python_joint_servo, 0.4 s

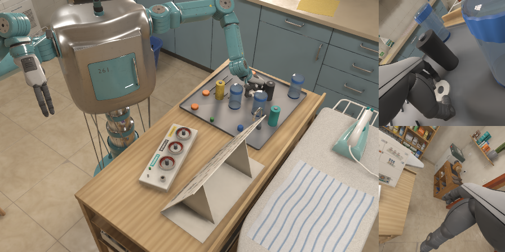R joints 106 52 -51 108 81 -112 49, 442 -273 443, 0 0 -100, 100 0 0, 96, tips 15 -12 123, 21 106 124, 4 106 125. L joints 86 94 -120 104 41 -68 123, 286 623 1, 0 0 -100, 0 -100 0, 23, tips 17 -21 106, 17 -73 107, 6 -44 71. Torso joints 365. Base. Camera 1342 -221 1142, -63 29 -72, 43 90 0
right.servo_j([1.857, 0.914, -0.886, 1.893, 1.407, -1.952, 0.854])
right.gripper.move(0.096)
right.move_thumb(0.015, -0.012, 0.123)
right.move_index(0.021, 0.106, 0.124)
right.move_middle(0.004, 0.106, 0.125)
left.servo_j([1.496, 1.641, -2.087, 1.819, 0.709, -1.183, 2.154])
left.gripper.move(0.023)
left.move_thumb(0.017, -0.021, 0.106)
left.move_index(0.017, -0.073, 0.107)
left.move_middle(0.006, -0.044, 0.071)
torso.move(0.365)
base.move(0.000, 0.000, 0.000)

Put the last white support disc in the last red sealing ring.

right.servo_j([1.857, 0.915, -0.886, 1.894, 1.408, -1.953, 0.854])
left.servo_j([1.516, 1.693, -2.039, 1.866, 0.712, -1.218, 2.080])
left.gripper.move(0.008)
left.move_thumb(0.017, -0.026, 0.105)
left.move_index(0.017, -0.067, 0.106)
left.move_middle(0.006, -0.044, 0.066)
